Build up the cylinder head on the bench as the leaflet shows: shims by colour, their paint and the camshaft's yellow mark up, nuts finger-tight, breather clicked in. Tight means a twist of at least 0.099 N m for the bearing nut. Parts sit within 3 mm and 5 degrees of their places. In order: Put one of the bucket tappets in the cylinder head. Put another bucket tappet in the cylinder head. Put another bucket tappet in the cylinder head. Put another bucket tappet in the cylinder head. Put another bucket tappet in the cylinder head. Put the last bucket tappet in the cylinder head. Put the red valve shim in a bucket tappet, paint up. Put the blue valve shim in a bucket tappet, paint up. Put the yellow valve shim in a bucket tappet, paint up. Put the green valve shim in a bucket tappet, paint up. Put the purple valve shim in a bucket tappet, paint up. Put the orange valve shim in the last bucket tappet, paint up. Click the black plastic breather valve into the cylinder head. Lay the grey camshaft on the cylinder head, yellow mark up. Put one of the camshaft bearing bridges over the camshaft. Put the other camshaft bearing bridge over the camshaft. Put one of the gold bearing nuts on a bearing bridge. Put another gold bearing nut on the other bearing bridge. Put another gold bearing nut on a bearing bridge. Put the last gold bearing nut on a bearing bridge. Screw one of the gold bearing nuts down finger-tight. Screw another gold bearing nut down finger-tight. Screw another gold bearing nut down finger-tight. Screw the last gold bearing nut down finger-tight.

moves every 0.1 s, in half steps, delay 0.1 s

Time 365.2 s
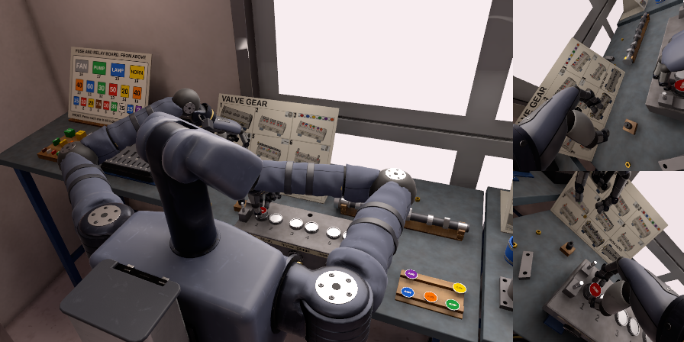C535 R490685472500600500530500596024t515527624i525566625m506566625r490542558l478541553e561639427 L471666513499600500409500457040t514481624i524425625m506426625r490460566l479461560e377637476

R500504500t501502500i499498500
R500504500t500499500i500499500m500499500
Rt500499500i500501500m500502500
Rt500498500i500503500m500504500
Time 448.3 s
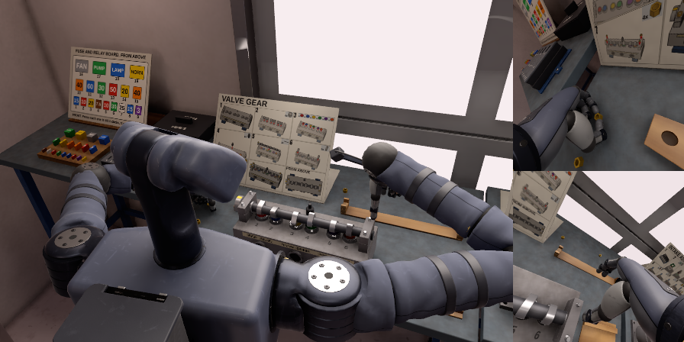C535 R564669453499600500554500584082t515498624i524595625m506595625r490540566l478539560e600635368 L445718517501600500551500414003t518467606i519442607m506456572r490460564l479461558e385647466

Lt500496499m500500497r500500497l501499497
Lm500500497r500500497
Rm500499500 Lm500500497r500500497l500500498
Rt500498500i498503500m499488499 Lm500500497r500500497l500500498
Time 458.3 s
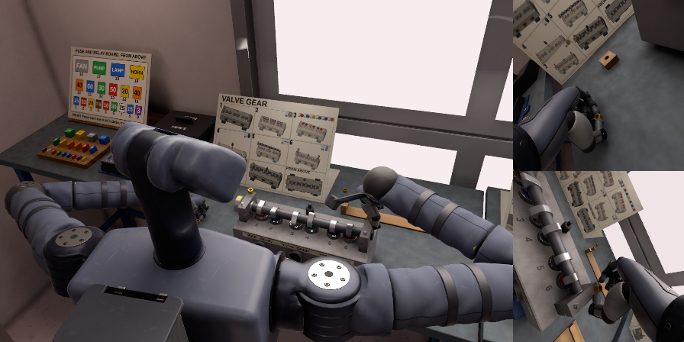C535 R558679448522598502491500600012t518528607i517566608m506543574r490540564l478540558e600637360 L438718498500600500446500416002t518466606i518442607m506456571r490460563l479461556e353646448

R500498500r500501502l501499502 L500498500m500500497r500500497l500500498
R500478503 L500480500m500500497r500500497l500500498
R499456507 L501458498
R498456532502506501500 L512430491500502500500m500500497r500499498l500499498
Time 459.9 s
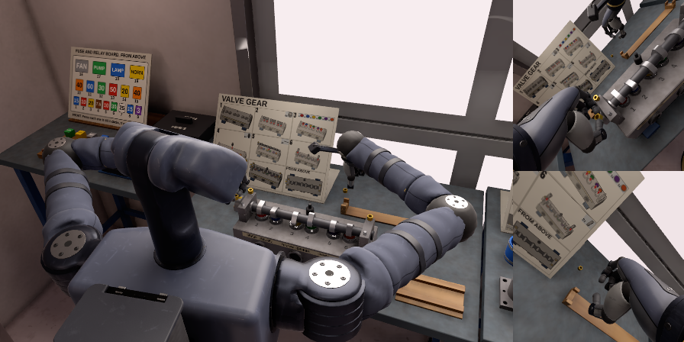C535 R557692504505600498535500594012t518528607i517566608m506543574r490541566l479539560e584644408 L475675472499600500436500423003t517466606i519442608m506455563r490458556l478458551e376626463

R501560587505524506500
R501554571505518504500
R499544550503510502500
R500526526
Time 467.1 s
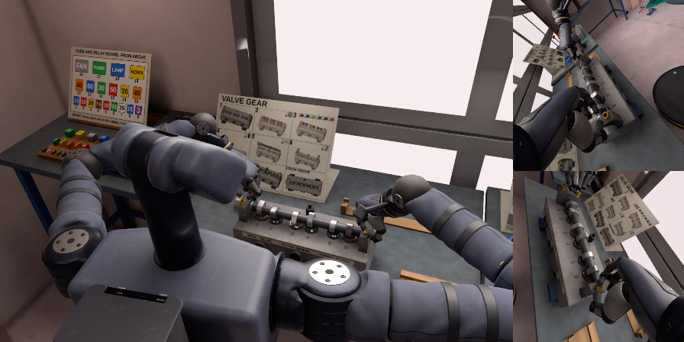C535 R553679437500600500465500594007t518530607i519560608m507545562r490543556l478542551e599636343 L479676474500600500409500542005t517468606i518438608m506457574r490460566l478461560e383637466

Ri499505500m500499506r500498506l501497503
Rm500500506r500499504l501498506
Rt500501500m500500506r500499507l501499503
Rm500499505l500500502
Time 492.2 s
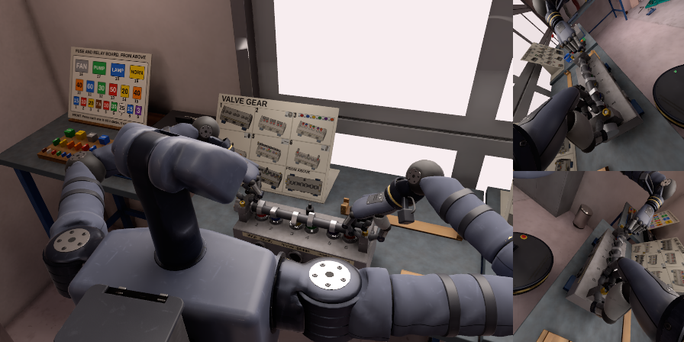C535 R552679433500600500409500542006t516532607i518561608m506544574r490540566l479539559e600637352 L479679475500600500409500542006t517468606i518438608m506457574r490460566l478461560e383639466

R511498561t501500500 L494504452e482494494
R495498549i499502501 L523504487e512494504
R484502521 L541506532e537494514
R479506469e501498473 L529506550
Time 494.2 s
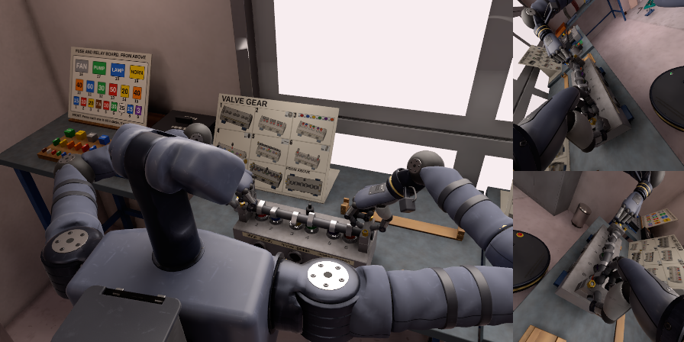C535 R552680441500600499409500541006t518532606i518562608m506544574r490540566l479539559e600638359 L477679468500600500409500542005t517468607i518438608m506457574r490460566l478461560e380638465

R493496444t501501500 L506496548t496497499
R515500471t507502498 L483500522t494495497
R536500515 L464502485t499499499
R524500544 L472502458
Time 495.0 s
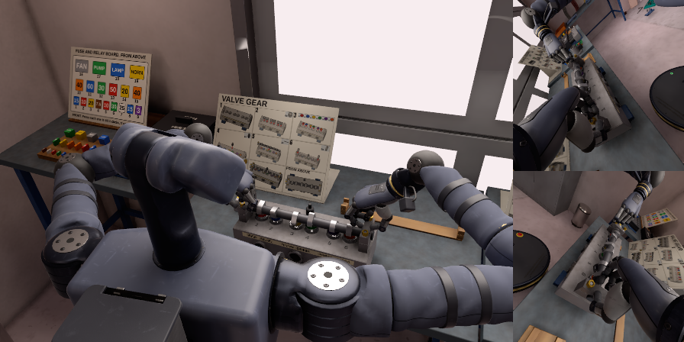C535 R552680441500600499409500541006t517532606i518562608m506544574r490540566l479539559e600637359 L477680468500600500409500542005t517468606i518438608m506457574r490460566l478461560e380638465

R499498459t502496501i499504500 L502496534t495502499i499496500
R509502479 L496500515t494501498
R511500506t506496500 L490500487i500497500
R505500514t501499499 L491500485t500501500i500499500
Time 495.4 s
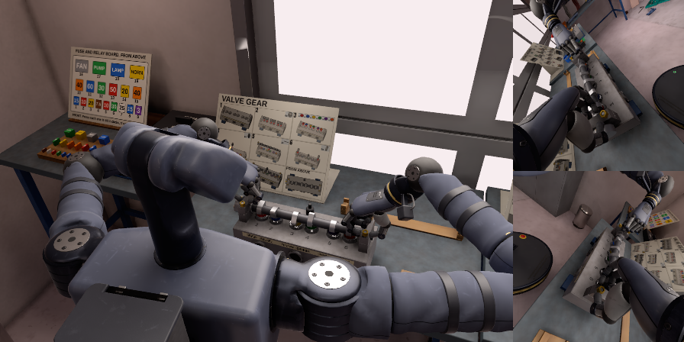C535 R551680435500600500409500542010t517529607i518565608m506544574r490540566l479539559e600637354 L479679473500600500409500542010t517471606i517435608m506457574r490460566l478461560e383639466

hold
R502500501t499501500 Lt501500500
hold
hold
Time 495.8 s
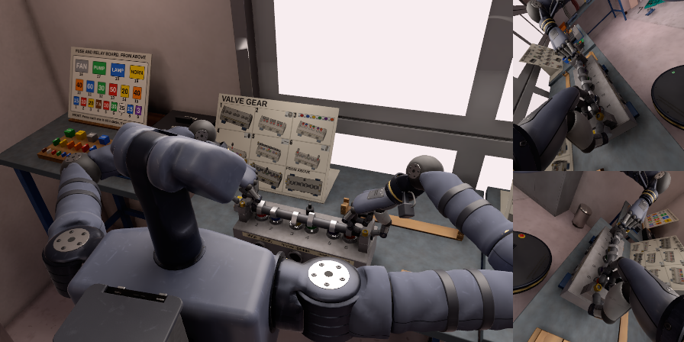C535 R552680437500600500409500542012t518528606i517566608m506544574r490540566l479539559e600637355 L478680472500600500409500542012t517472606i518434608m506457574r490460566l478461560e382639466

L498500499
R499500502
R498500503
hold
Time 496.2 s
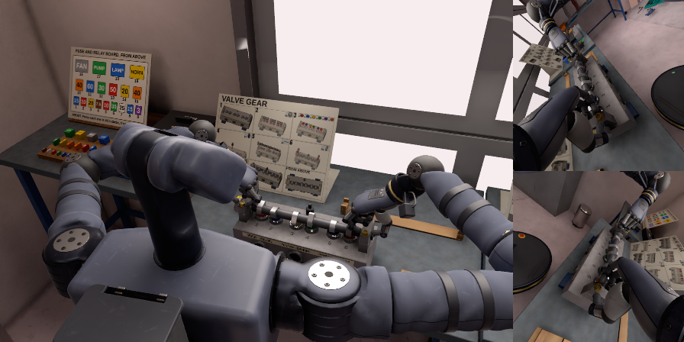C535 R552680437500600500409500542012t517528607i517566608m506544574r490540566l479539559e600637355 L478680471500600500409500542011t518472606i518434608m506457574r490460566l478461560e381639466

hold
hold
R498498499500496500500 L500500500500476500500
R498498499500492500500 L499500502500450500500e470480490
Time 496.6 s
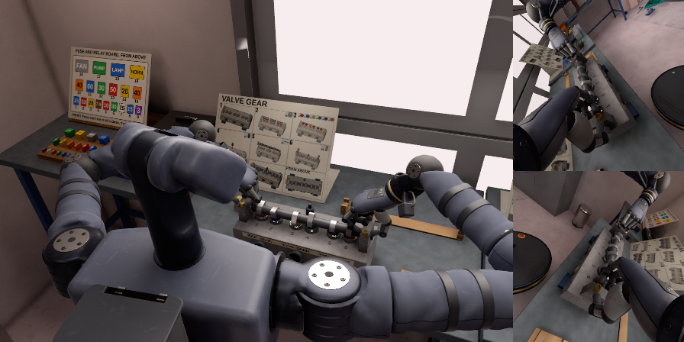C535 R552680437500600500409500541012t517528607i517566608m506544574r490540566l479539559e600637356 L478680471500600500408500540011t518472606i518434608m506457574r490460566l478461560e381639466

R498500499500492500500 L497498500500442500500
R498500499501492498500 L496498499500442500500
R500500500501492498500 L498500499500442500500
R500500500500492500500t500504500i500496500 L500500500501446498500t500496500i500504500
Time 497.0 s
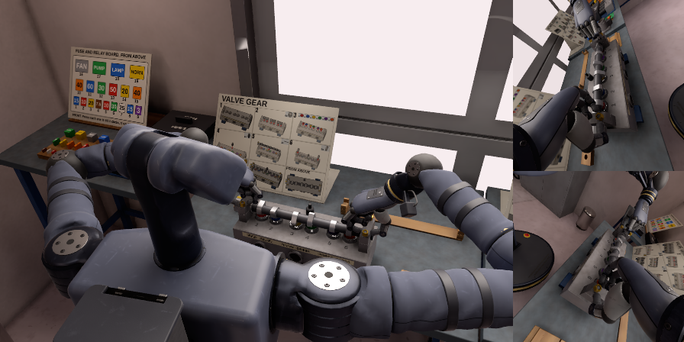C535 R551679437500600500407500536012t517528607i517566608m506544574r490540566l479539559e600638357 L478680471500600500400500498011t518472606i518434608m506457574r490460566l478461560e375635463

Rt500505500i501495500 L500500500501466498500t500495500i501505500
Ri501495500 L500500500500488500500i501505500
Ri501495500 L500500500i501505500
R500502500t500502500i500495500 Lt500503500i500505500
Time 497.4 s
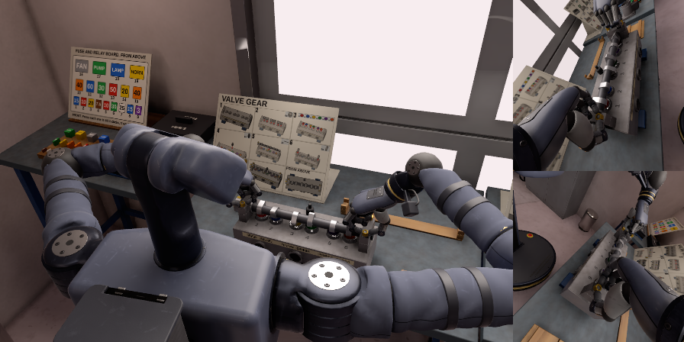C535 R551679437500600500406500533005t517533607i518561608m506544574r490540566l479539559e600638358 L478680472500600500402500478005t518468606i518439608m506457574r490460566l478461560e374633463

Ri500495500 Li500505500
Rt501503497i501495497 Lt500501499i500501499
Rt502513492i503486491m500500497r500500498l500500498 Lt501489496i502509494m500500499r500500499l501500499
Rt503522485i505479483r500500497 Lt502479489i504518487m500500497r500500497l501500497
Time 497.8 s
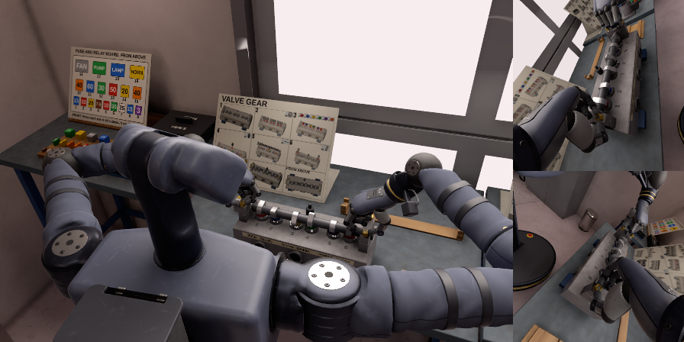C535 R551680437500600500406500533002t518534606i518558608m506544574r490540566l479539559e600638358 L478680472500600500402500478005t518469606i518442608m506457574r490460566l478461560e374633463

Rt503524484i505477481m500500497l501500497 Lt503474485i505523482
Rt503525483i506475480m500500497r500500497 Lm500500497r500500497l501500497
Rm500500497r500500497l501501498 Lt504475483i506525480m500500497r500500497l500500498
Rm500500497r500500497l500500498 Lm500500497l500500498
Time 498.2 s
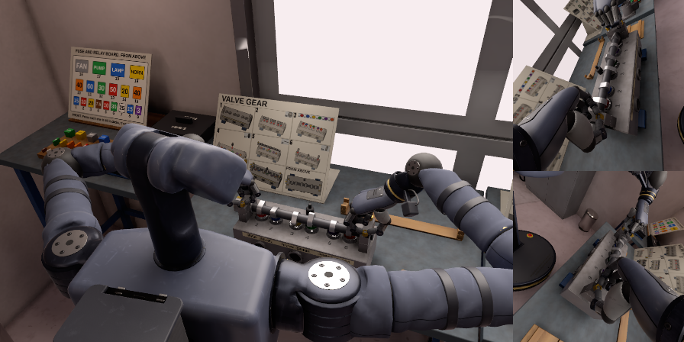C535 R551680437500600500406500533001t518535606i518558608m507544570r490540562l479539556e600638358 L478679472500600500402500478001t518466606i519442608m506457570r490460562l479461556e374633463

Rm500500497r500500497l500500498 Lt503475482m500500497r500500497l500500498
R500500500500504500500 L500502500500504500500
R500500500500524500500m500500497r500501497l500501498 L500502500500524500500m500500497r500499497l500499498
R501500498500546497500 L503502500500546500500
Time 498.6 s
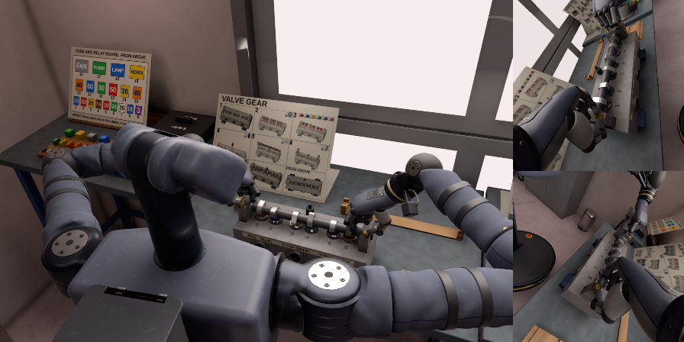C535 R551680437500600500407500536001t517535606i518558608m507544566r490540559l479540554e600638358 L477679472500600500402500481001t518465606i518442609m507456567r490460559l479461554e374633462

R501500498500558497500 L503502500500556500500m500500497l500499498
R503500500500560500500m500501498r499501499l500501498 L503502500500560500500m500499498r499499498e524514511
R503500500502560501500 L503502500500560500500
R502500501500556500500 L501502498500556500500
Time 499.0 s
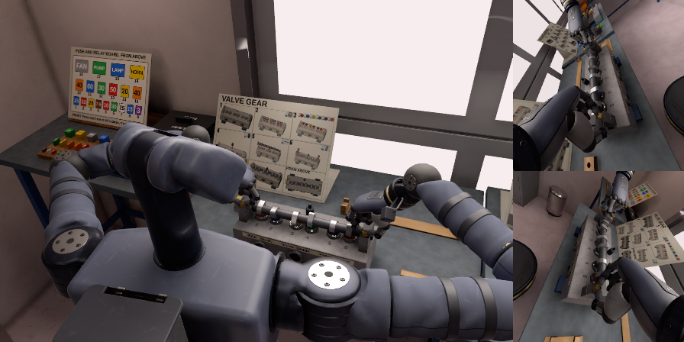C535 R552680437500600500429500571001t516535606i518559609m507544563r490542557l478541552e600637349 L478679472500600500403500523001t519465606i518442609m507456564r490458557l478459552e377636464

R502500501500534500500i507474478r500501499 L501502498500536500500m500499499r500498499l500499499
R502500501500512500500
hold
Rt505520488i505479485 Lt500481487i505521484
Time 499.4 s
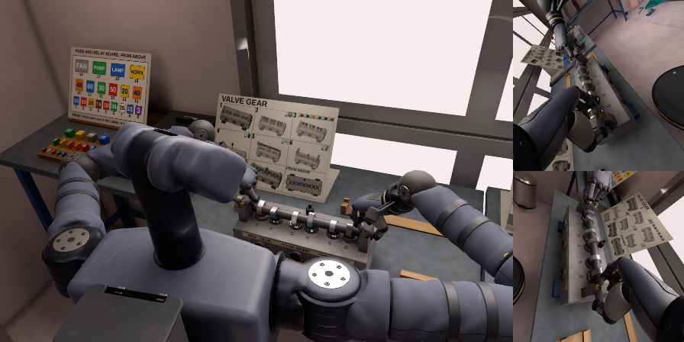C535 R552679437500600500445500584002t515535606i518559609m507545563r490542556l478541551e599636345 L478679472501600500409501542002t520465606i518442609m507455563r490457556l478458551e381639466

Rt502507497i502492496 Lt500493496i502508496
Rt500499500i500501500 L498500499t500501500i500499500r500501500
R500498500t500498500i500502500 Lt500502500i500498500
R500494500t500496500i499504500 L498496499t500504500i499497500
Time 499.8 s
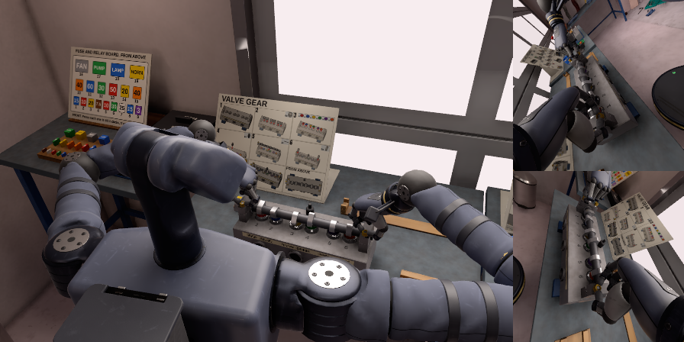C535 R552679437500600500445500584003t515534607i519559609m507545563r490542556l478541551e599636345 L478679472501600500409501543003t520466606i518441609m507455563r490457556l478458551e381639466

R498486499t500495501i499504500 L498486499t500504500i499496499
R500480503500496500500t501496500i499505500m500499505r500499504l500500503 L502478504t498504500i499494499m500501505r500502503l500501501
R507486518500470500500t502499499i500503499m500499506l500499503 L514486528t498502500i500496499m500501506r500502506l501502505
R514496534500440500500t502500499i500501499m500500506r500500505l501498506 L527496554i500499499m500500506r500501505l500502504
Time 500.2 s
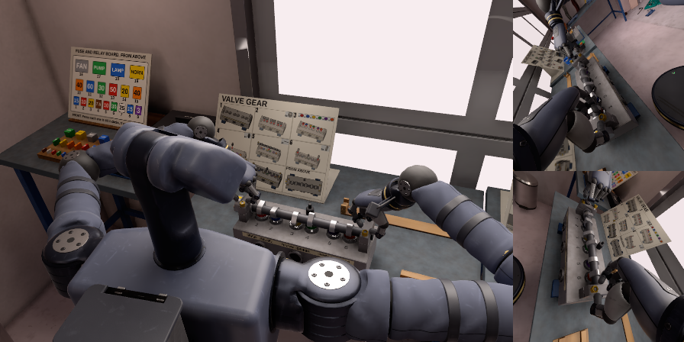C535 R552676437500600500442500582011t515529607i517564609m507544566r490542558l478541552e599636346 L478676472501600500410501543011t519471606i517435608m507456565r490459557l478459551e381637466

R518504542500428500500m500500506r500499505l500499503e509502577 L533504568t499500500m500500506r500500503l500500504e551496516
R517504541500430500500m500500505r500500503l500500503e504502579 L531504567m500501505r500500502l500501504
R509498525500456500500r500500502l500500502e501502554 L518500539m500501504r500500502l501501504
R501498506500484500500r500500502e500500520 Lr500500502
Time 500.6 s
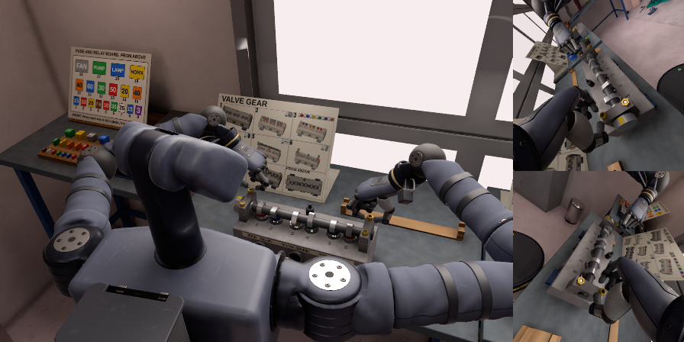C535 R556677446500600500410500545010t517529606i518565608m507544573r490541563l478540557e600636361 L485677486500600499410501543011t518471606i518435607m507456573r490460562l478461557e391637468

Rm500500501l500500502 L497496498502498501500r500500502
Lr500500502
Rr500499501l501500501 L500502500500500500500r500500502
hold
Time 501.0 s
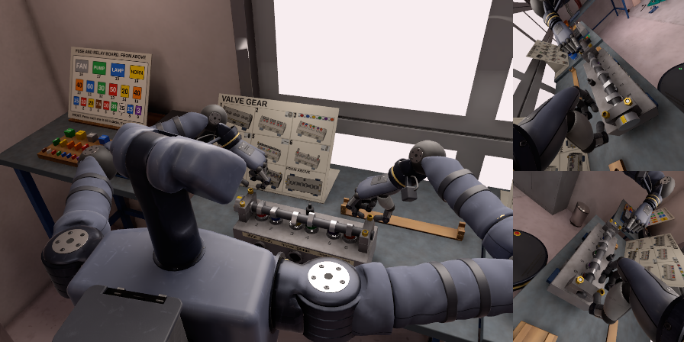C535 R556676445500600500409500542010t517529606i518565608m507544574r490541565l478540559e600636363 L485676486500600500409500542010t518471606i518435607m507457574r490460565l479461559e392637469

Rl501499500
hold
L498498499
hold
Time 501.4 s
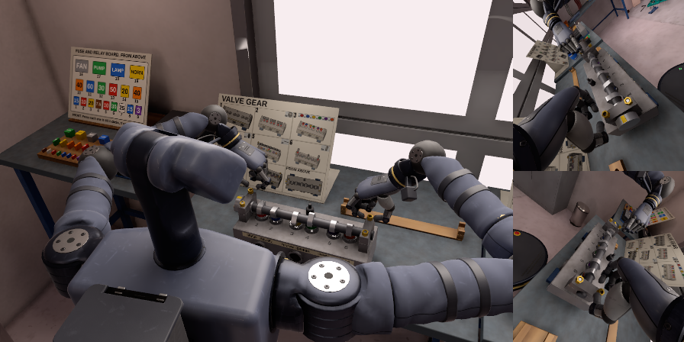C535 R556676446500600500409500542010t517529606i518565608m507544574r490540566l479539559e600636363 L485677486500600500409500542010t518471606i518435607m507457574r490460566l479461559e392637469

hold
R502508501t500503500i500497500 L500506500t499497500i500503500
R505514504t501503499i501497499 L497512500i500502499
R517512508t500503500i500498500 L484512495t500497500i500503500
R529504515t500502499i500497499 L473504486t501498499i501503499
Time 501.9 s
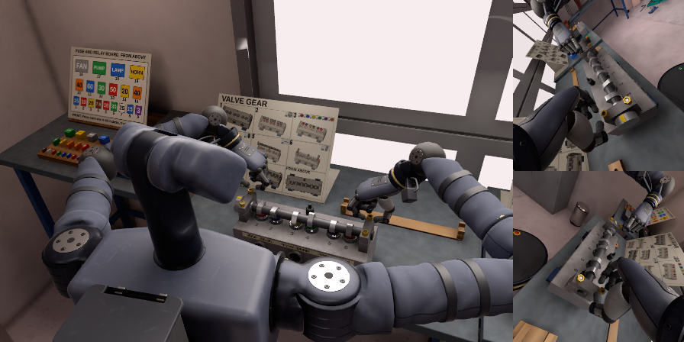C535 R556678446500600500409500542007t517531606i518563608m507544574r490540566l479539559e600637363 L485678486500600500409500542008t517469606i518437607m507457574r490460566l479461559e392638469

R520500533t500501501i499500500 L480500467t500499500i500501501
R504500544t500501499i501494497m500500499 L494502452t500499499i501506498
R478498518t501505498i502491496m500500497r500500497l500500498 L519500479t501495497i502510495m500500497r500500497l500499498
R462498483t501509496i502490496 L535498517t501491496i502510495l501500497
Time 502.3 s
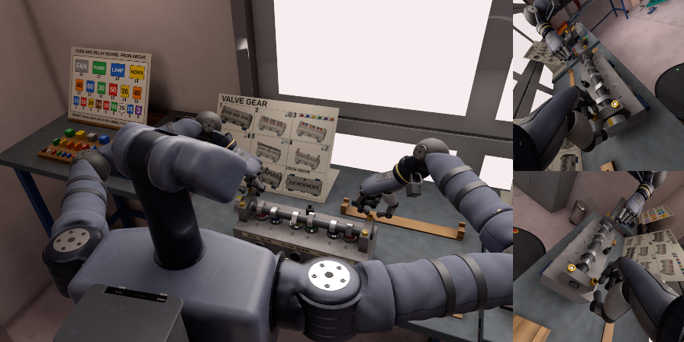C535 R560679452500600500409500542005t517533606i518562607m507544574r490540566l479539559e600637369 L481679480500600500409500542005t518467606i518438608m507457574r490460566l479461559e387638467

R476500456t500498501i499502502m500500502r500500501l500500501 L528500542t500502501i500498501m500500501r500500501l500500501e543494510
R494504445m499500502r500500502 L511500551i499494503r500500502l500500502
R520506467t509492504 L487502533t489503502l500500502
R540506493t514490505m500500501r500500501 L472500481i499498501r500500501
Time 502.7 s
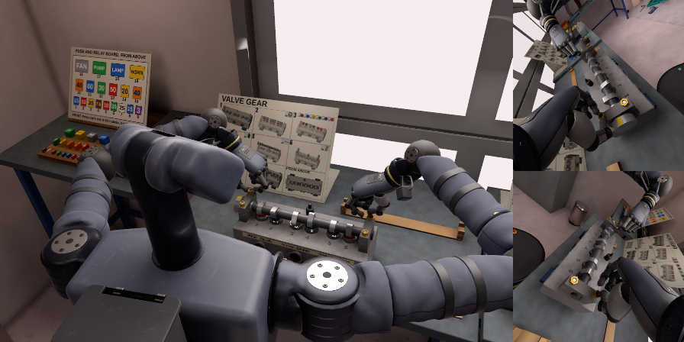C535 R554678449500600502409500542000t505539602i518559607m506544574r490540565l479539559e600637365 L485678487500600500409500542005t522468606i519441607m507457573r490460565l479461559e392638469

R531504516t514489506i500501500 L477492444t499500500
R507498536t504498501e498496539 L495494441
R479502521t500502499i501497498 L516502479
R459502491t498503499 L532502524
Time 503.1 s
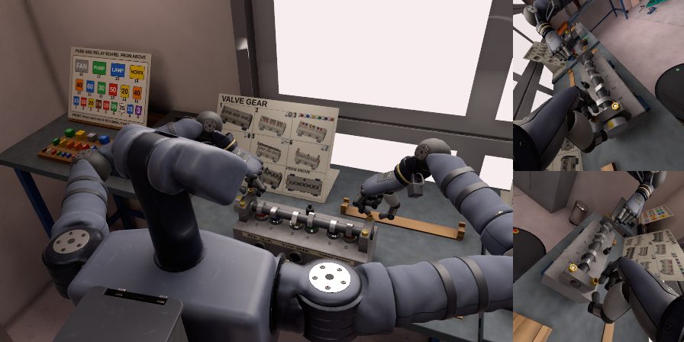C535 R560678451500600500409500542009t520530607i518563608m506544574r490540566l479539560e600638368 L482678479500600500409500542006t517468606i518438608m507457574r490460566l479461559e387638467

R472502461 L526500545
R492500448i500500501 L508498549
R516502477t504505497 L484502521500500500500t495497498e491494498
R535500517t501502499 L462500483t499499500
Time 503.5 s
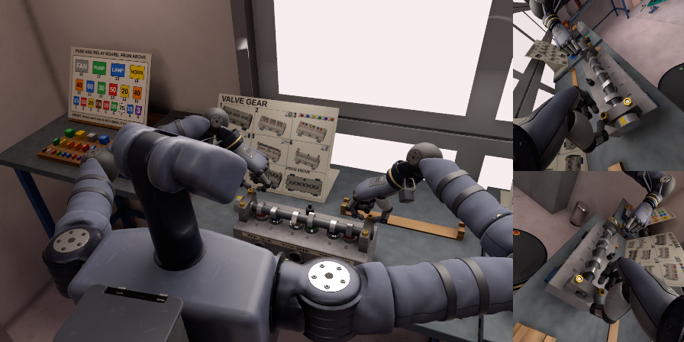C535 R555679446500600500409500542007t517531607i518562607m506544574r490540566l479539560e600637363 L486678486500600500409500542006t518469607i518438608m507457574r490460566l479461559e393639469

R524498544 L472500458
R508498552i500498499 L494502450
R484500521i500497498 L521502479i501506498
R466500482 L538500517i500502500
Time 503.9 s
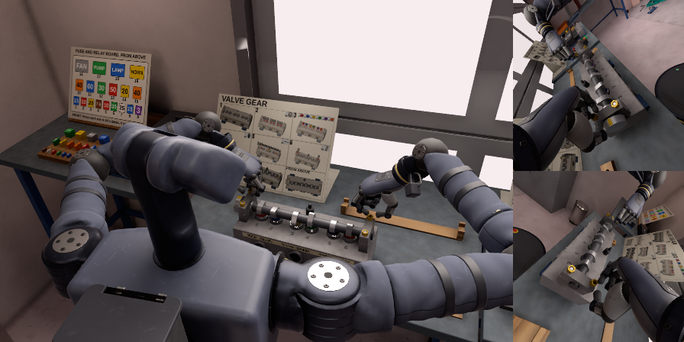C535 R559679452500600500409500542005t518533606i518562608m506544574r490540566l479539560e600638369 L481679480500600500409500542006t517468607i518437608m507457574r490460566l479461559e387638467

R474500455 L527500541
R493502447 L506500550t496497499i500499500
R515502471t506503498 L483500519t497496498
R533498513t503502499 L462498481
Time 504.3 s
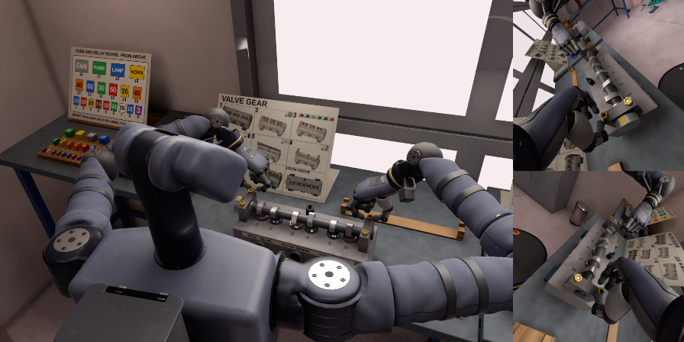C535 R555679446500600500409500542007t516531607i518562607m506544574r490540566l479539560e600638364 L486679487500600500409500542006t518469607i518439608m507457574r490460566l479461559e393639469

R523498543t501500500 L470500457t500500499e459492491
R512500560i499499500e498494549 L494504452t501500500i501503499
R490506530i500496499 L524504486i501505498
R468502486t499500500 L539502518i500502499
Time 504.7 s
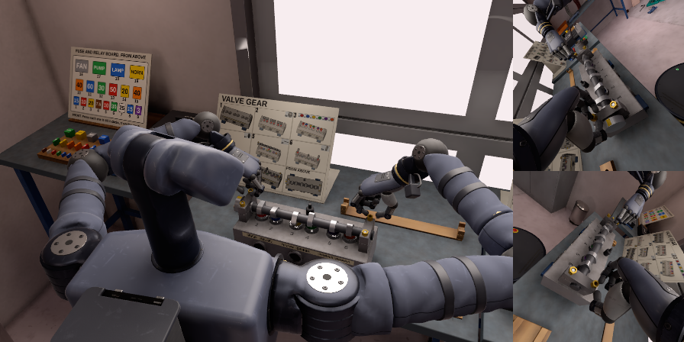C535 R559679452500600500409500542006t518532606i518562608m506544574r490540566l479539560e600638369 L481679480500600500409500542006t517468606i518437608m507457574r490460566l479461559e387638467

R473498454 L525498540
R493498447 L506496548t497497499
R515500474499500502500t505503498 L483500519t497496498i500499500
R533498516 L462500483t499499499
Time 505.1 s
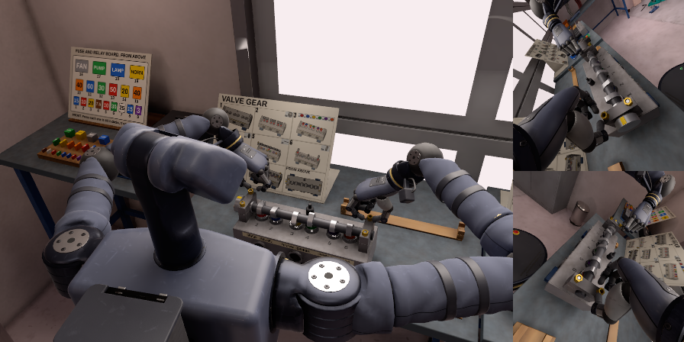C535 R555679446500600500409500542006t516531607i518561608m506544574r490540566l479539560e600637363 L486679487500600500409500542006t518468607i518439607m507457574r490460566l479461559e393638469

R521498544t501500500 L472500458
R512500560 L495504451
R488506526 L523504483i501505499
R467502484 L538500517e538496509
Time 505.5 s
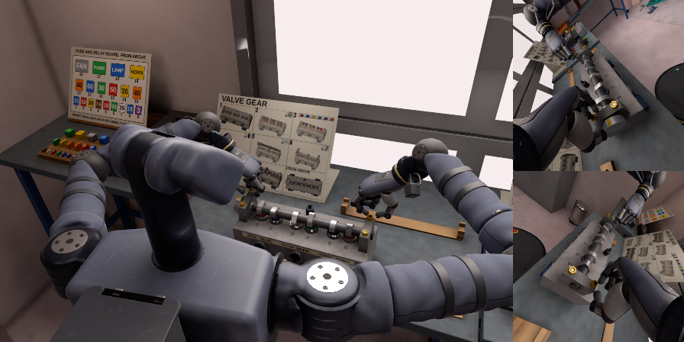C535 R559679452500600500409500542005t518532606i518562608m506544574r490540566l479539560e600638369 L481679480500600500409500542006t517467606i518437608m507457574r490460566l479461559e387639467

R473498454 L525498540i500501500e537494508
R493498447 L506498550
R515502471t506502498 L484500521t496496499
R533498513t503502498 L463500482t499499500
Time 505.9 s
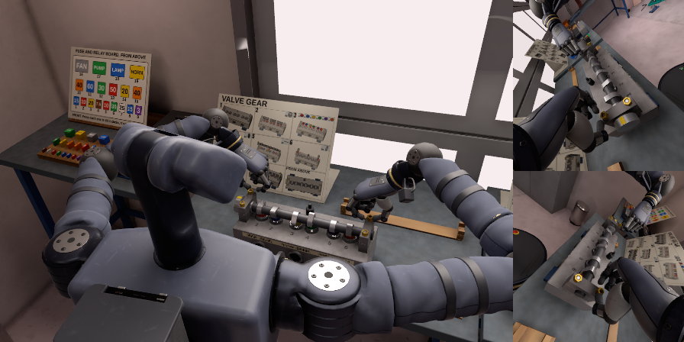C535 R555679446500600500409500542007t515531608i518561608m506544574r490540566l479539560e600637364 L486679487500600500409500542006t518468606i518439608m507457574r490460566l479461559e393638469

R523498543t501501500 L470500457
R512500560t501500500 L494502452
R486504527 L522504484t501500500
R467502484 L539502518
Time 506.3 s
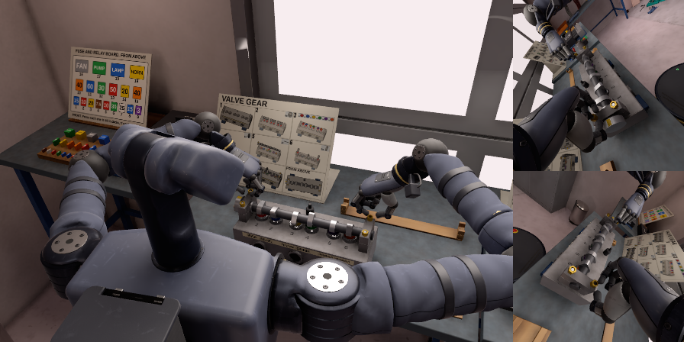C535 R559679452500600500409500542005t518533606i518562608m506544574r490540566l479539560e600638369 L481679480500600500409500542005t517467606i518438608m507457574r490460566l479461559e387639467

R474498452 L525498540e543496510
R494500445 L506498548t497497499e522496504
R516502469t506502499 L483500519t497496498e491498498
R531498512t504502499 L462498481
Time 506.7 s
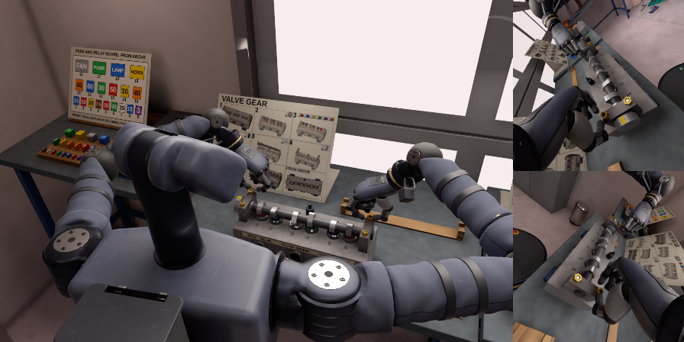C535 R555679446500600500409500542007t515531607i518561608m506544574r490540566l479539560e600638364 L486679487500600500409500542006t518468607i518438608m507457574r490460566l479461559e393638469

R521498544t501501500 L470500457t499500500
R512500560e498496549 L494504452t501500500
R488506531 L523504487i501504498
R469502488 L539500518i500501500
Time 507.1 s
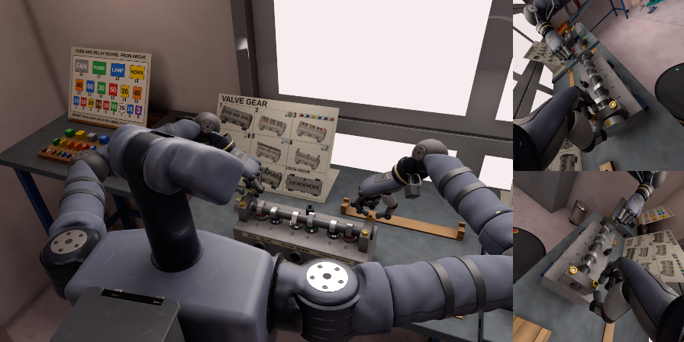C535 R559679452500600500409500542005t518533606i518562608m506544574r490540566l479539560e600637369 L481679479500600500409500542005t517467606i518438608m507457574r490460566l479461559e387638467

R478496460 L522496530
R499496459 L503498535t496497499
R502500471 L500500523t496497498
Rt504502498 L497500508
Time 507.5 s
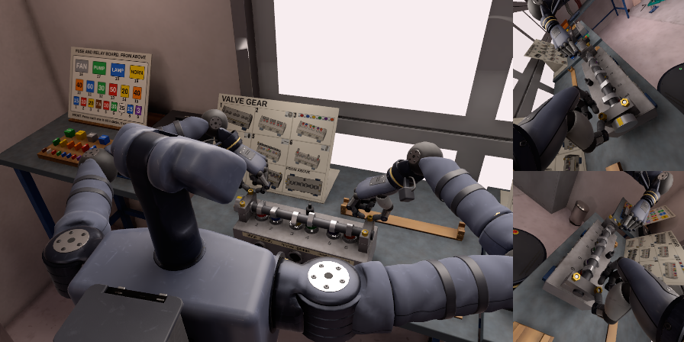C535 R556679447500600500409500542007t515531608i518561608m506544574r490540566l479539560e600637365 L485679485500600500409500542006t519469607i518439608m507457574r490460566l479461559e392639469

Rt501500499
hold
Rt499500500
hold
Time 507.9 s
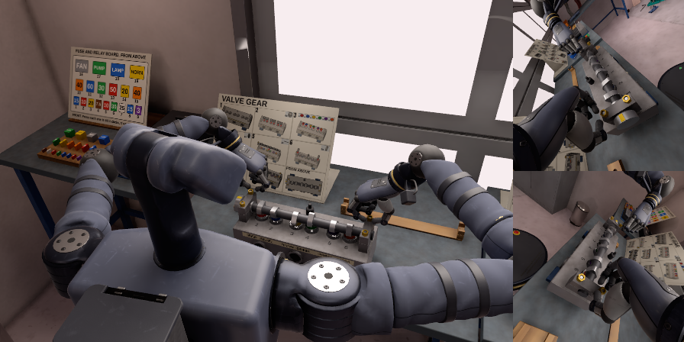C535 R556679446500600500409500542005t518532606i518561608m506544574r490540566l479539560e600637363 L485679486500600500409500542005t517468606i518439608m507457574r490460566l479461559e392639469

R501500498
hold
hold
hold
R516500505 L485500493e482492497
